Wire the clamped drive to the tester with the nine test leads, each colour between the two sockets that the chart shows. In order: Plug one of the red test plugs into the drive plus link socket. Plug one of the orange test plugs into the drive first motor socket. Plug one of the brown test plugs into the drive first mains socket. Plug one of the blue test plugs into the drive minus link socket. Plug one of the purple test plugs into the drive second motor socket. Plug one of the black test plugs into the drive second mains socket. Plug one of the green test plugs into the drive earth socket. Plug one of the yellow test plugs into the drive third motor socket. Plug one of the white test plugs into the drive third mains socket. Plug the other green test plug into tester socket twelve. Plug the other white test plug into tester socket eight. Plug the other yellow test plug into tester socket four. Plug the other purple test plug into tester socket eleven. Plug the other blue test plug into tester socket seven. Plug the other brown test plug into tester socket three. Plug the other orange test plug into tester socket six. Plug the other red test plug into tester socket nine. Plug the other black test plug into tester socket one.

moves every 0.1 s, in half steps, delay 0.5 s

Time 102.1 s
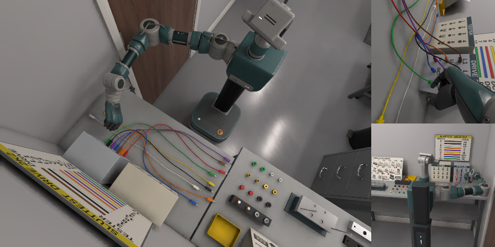C573 R423725319440574469547501412010t515529625i515564625m506544574r490540566l478540559e473689428

R486518530499552501500
R486522525500552500500
R484528521500550500500
R484530515500546500500
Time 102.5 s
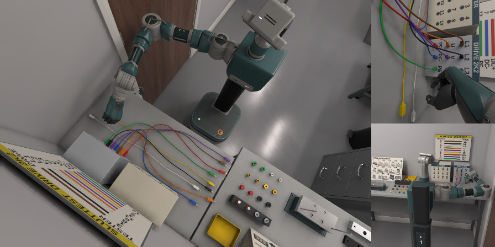C573 R421726329433574493511501401010t515529625i515564625m506544574r490540566l478540559e474689434

R486526512500538500500
R492518509501528501500
R496508504501516501500
hold
